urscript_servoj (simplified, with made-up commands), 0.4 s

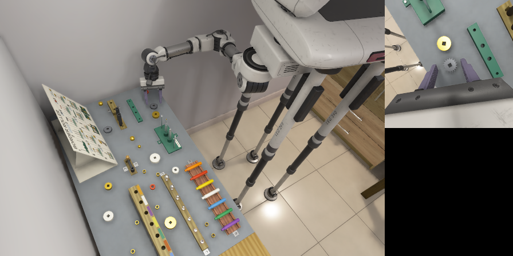R joints 98 78 -95 110 -82 84 -74, 593 -226 42, 3 37 -93, 100 -8 0, 56. Torso joints 587. Base. Camera 761 652 1056, -25 -54 -81, -95 29 10
servoj([1.7054, 1.3548, -1.6522, 1.9120, -1.4341, 1.4612, -1.2906])
rq_move(125)
set_torso([0.587])
set_base([0.000, 0.000, 0.0000])

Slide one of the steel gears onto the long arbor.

servoj([1.7060, 1.3282, -1.6912, 1.8920, -1.4687, 1.4342, -1.3115])
rq_move(218)
set_base([0.000, 0.000, -0.0001])
